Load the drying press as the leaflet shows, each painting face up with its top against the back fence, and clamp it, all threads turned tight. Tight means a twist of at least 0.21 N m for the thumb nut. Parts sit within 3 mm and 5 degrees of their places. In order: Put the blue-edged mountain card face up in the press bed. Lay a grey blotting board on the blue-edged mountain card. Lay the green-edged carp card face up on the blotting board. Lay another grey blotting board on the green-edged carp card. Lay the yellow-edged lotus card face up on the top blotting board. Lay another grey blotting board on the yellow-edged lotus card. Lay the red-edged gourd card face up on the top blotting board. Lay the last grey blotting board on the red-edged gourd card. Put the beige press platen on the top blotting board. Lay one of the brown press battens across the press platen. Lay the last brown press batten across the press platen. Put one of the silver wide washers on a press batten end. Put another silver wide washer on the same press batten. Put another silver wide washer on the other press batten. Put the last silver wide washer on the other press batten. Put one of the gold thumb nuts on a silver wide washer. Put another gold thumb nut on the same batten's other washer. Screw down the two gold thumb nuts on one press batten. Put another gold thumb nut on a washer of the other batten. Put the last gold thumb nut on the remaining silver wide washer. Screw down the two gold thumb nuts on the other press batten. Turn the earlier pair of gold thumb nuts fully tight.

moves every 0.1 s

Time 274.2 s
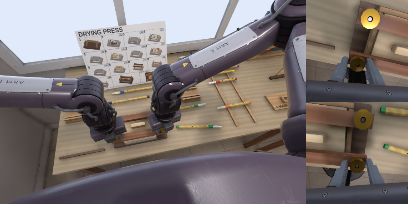C559 R510647307501600500587500549037e571539322 L462647296500600499589500545037e397547284 E488559

R501499499500444500500e495488500 L500500499501445500500
R500499499500445501500 L500499499500445500500
R500500499500445500500e491487499 L501499499500444500500e499507498
R500500499500445500500e497495500 L501500499500445501500e503497503
R500499499500444500500 L501499499500445500500e503496502
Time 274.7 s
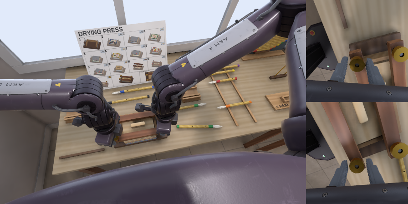C559 R510646307500600500499500600037e568533322 L462647296500600500504500600037e396550283 E488559

R501499499500444500500e498497500 L500499499500444500500
R501499499500444500500e503503500 L500500499500444500500e500499500
R500499499500445500500 L500500499500445500500e503496502
R500500499500445500500 L500499499500445500500
R500500499500444500500 L500499499500444500500
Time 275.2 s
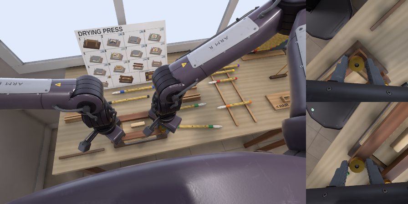C559 R510646306500600500412500547037e566531322 L462646296500600500414500552037e396550283 E488559

R500499499500448500481 L500500499500448500481
R500499499500469500500 L500500499500468500500
R500500499500489500500
L501499499
L501499499500500500500
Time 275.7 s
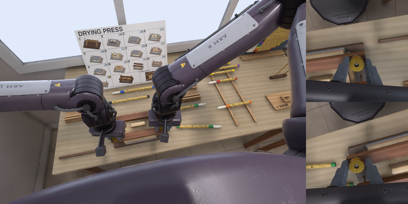C559 R510646306500600500400500498028e564528321 L462647296500600500400500504030e395553282 E488559

hold
R500499499
hold
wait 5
R500498500500525500500 L500499499500525500500e502493502
R500499500500550500500 L500499499500549500500
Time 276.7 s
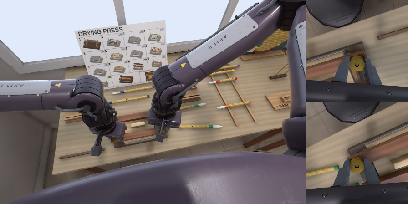C559 R510647306500600500403500525027e565529321 L462647296500600500405500530029e395552282 E488559

R500499500500557500500 L500499499500557500500
R500499500500557500500 L500499499500558500500e503490503
R500499500500558500500 L500499499500558500500
R500499500500558500500e507511501 L500499499501558500500e505488502
R500499500500558500500 L500499499501558500500
